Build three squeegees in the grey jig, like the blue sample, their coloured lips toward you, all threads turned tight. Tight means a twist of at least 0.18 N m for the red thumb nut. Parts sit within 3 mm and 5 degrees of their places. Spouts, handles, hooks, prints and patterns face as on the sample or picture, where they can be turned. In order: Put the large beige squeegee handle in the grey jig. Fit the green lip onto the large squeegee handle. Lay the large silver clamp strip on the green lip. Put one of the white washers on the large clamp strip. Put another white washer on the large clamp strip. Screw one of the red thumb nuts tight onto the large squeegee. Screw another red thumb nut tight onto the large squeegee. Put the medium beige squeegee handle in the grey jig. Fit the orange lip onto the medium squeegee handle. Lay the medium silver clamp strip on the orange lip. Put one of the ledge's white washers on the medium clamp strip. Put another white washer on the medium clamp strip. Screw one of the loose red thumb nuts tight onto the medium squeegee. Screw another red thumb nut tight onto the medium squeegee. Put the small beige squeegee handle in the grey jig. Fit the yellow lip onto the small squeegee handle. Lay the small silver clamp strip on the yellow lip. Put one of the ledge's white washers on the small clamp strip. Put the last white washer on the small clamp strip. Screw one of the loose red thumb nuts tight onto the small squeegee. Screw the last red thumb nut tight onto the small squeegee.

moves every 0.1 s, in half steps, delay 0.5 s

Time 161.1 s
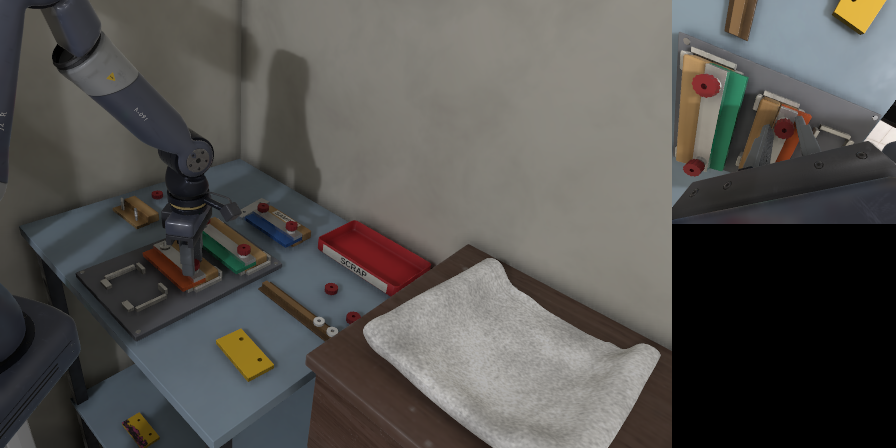C532 R449653442500600501514501401034e414524410

R500498500500380500500
R500500500500380500500
R500500500500380500500
R498500499500380500500
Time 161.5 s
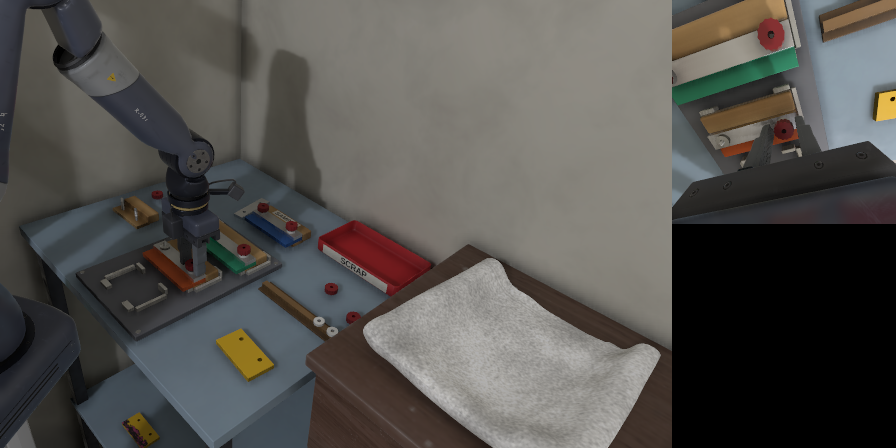C532 R449653442500600501586500448034e414524410

R501500498500386500500
R501500498500388500500
R500498500501414498466
R498498499501460498500
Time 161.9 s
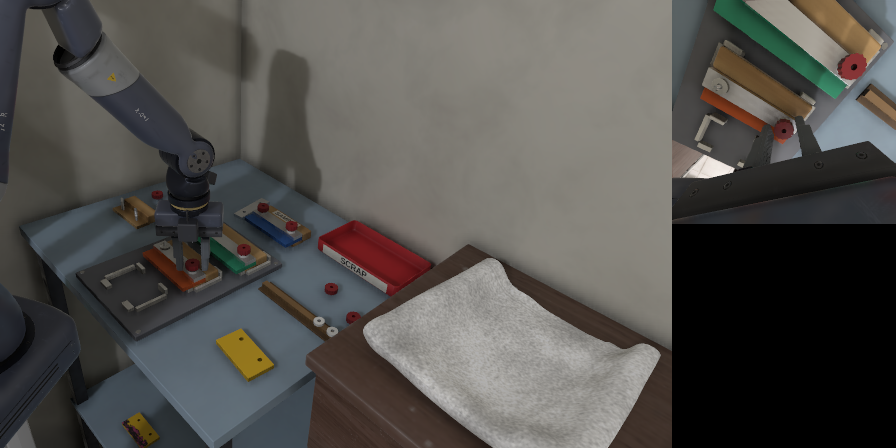C532 R449653442500600501594500535034e414524410

hold
hold
R500500500500520500500
R500500500500554500500
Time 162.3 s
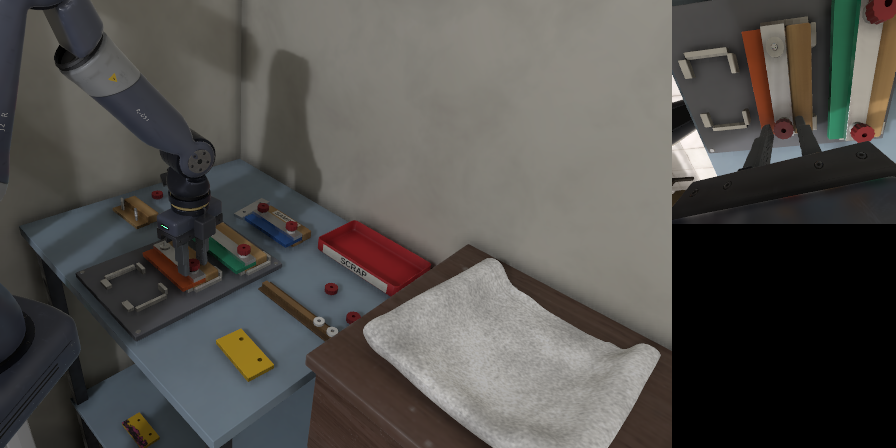C532 R449653442500600501543499590030e414524410

R500500500500586500500
R500500500500604500500
R500500500500616500500
R500500500500618500500
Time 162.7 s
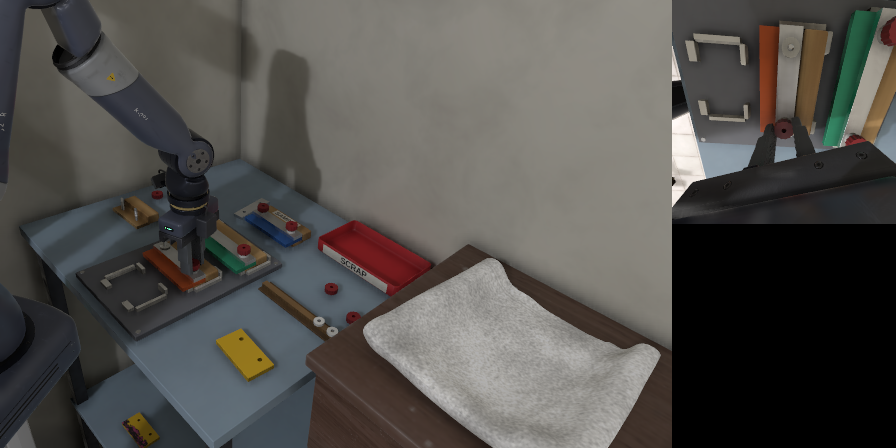C532 R449653442500600501544499590025e414524410

R500500500500620500500
R500500500500620500500
R500500500500620500500
R500500500500620500500
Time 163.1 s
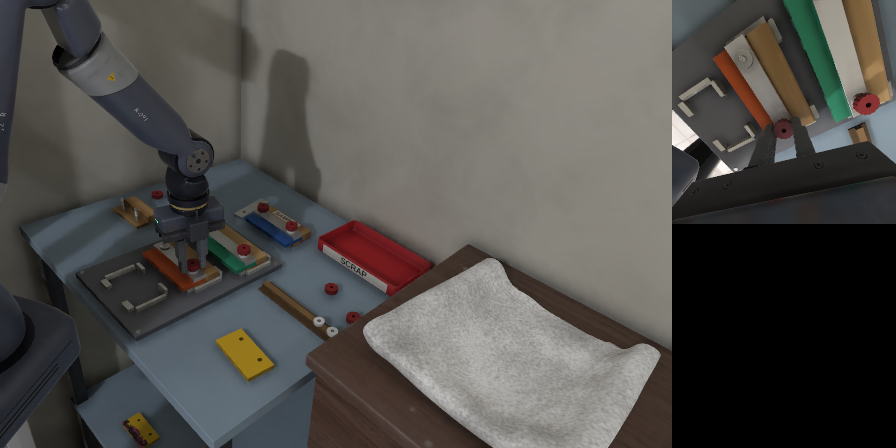C532 R449653442500600501592499538025e414524410

R500500500500620500500
R500500500500618500500
R500500500500618500500
R500500500500618500500
